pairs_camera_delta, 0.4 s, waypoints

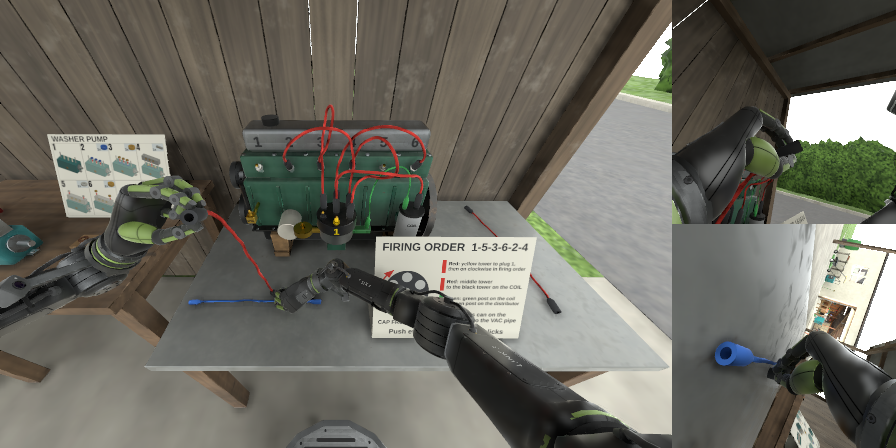R -175 230 720, -70 5 71, -49 69 -53, 0, tips 15 41 124, 23 50 126, 7 51 125, -10 41 61, -21 40 55. L -196 -14 302, 99 5 -13, -3 98 19, 14, tips 16 -31 124, 23 -60 126, 6 -60 125, -10 -43 56, -22 -42 51. Base. Head 0 41. Camera 678, 0 -75 -66

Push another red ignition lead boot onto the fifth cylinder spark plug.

R: grip=+3 thumb thumb_x=+0 thumb_y=-6 thumb_z=+0 index index_x=+1 index_y=+8 index_z=+0 middle middle_x=+0 middle_y=+8 middle_z=+0 ring ring_x=+0 ring_y=+0 ring_z=+1 little little_x=+0 little_y=+0 little_z=+1 | L: position x=+0 y=+0 z=+0 grip=-14 thumb thumb_x=+1 thumb_y=-20 thumb_z=-7 index index_x=-1 index_y=+11 index_z=-4 middle middle_x=-1 middle_y=+9 middle_z=-4 ring ring_x=+0 ring_y=+0 ring_z=+0 little little_x=+1 little_y=+1 little_z=+0 | base forward=+0 left=+0 turn_left=+0.0
